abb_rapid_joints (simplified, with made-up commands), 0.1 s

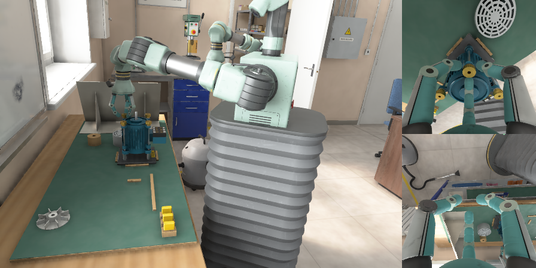R joints 137 80 -114 122 -120 133 87, 329 -413 316, 0 1 -100, 5 100 1, 31, tips 0 -23 147, 20 12 146, -20 12 147. L joints 102 0 -114 53 -94 94 -55, 607 -3 199, 0 0 -100, 25 -97 0, 31, tips 0 24 146, 21 -11 146, -20 -12 146. Torso joints 449. Base. Camera -54 1015 576, 27 -89 -36, -95 -31 6
T_ROB_R: MoveAbsJ [137.3,80.2,-113.6,122.3,-119.8,132.8,87.0], v10, fine, tool0;
T_ROB_R: g_MoveTo 30.8;
T_ROB_R: Set_thumb [0.0,-23.2,146.6];
T_ROB_R: Set_index [20.4,11.8,146.4];
T_ROB_R: Set_middle [-20.4,11.7,146.6];
T_ROB_L: MoveAbsJ [102.2,-0.1,-113.8,53.5,-94.0,94.1,-55.3], v10, fine, tool0;
T_ROB_L: g_MoveTo 31.1;
T_ROB_L: Set_thumb [0.0,23.6,146.4];
T_ROB_L: Set_index [20.7,-11.5,146.2];
T_ROB_L: Set_middle [-20.3,-11.7,146.2];
Set_torso [448.6];
Set_base [0.0,0.0,0.0];

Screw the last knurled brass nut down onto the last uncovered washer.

T_ROB_R: g_MoveTo 31.0;
T_ROB_R: Set_thumb [0.0,-23.0,146.6];
T_ROB_R: Set_index [19.6,11.7,146.3];
T_ROB_R: Set_middle [-20.4,11.8,146.5];
T_ROB_L: MoveAbsJ [102.0,-0.2,-113.3,53.5,-94.6,94.6,-18.7], v20, fine, tool0;
T_ROB_L: g_MoveTo 30.9;
T_ROB_L: Set_thumb [0.0,23.1,146.4];
T_ROB_L: Set_index [20.1,-11.1,146.2];
T_ROB_L: Set_middle [-19.8,-11.6,146.1];
Set_base [-0.1,0.0,0.0];
